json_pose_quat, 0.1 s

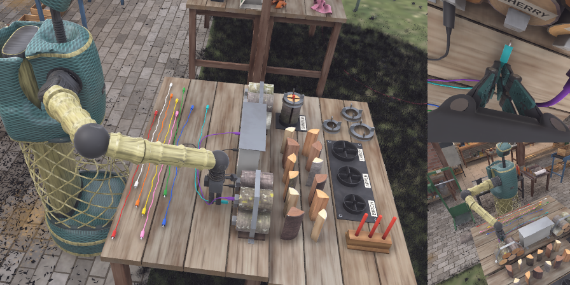R 755 -518 57, -1 1 -100, -7 -100 -1, 5. Base. Camera 710 -1628 1405, 2 74 -68, 100 2 5
{"arm": {"position": [0.755, -0.518, 0.057], "rotation": [0.003, -0.999, 0.033, 0.003], "gripper": 0.005}, "base": [0.000, 0.000, 0.000]}

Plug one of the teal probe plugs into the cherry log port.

{"arm": {"position": [0.767, -0.516, 0.056], "rotation": [0.003, -1.000, 0.026, 0.003], "gripper": 0.000}}
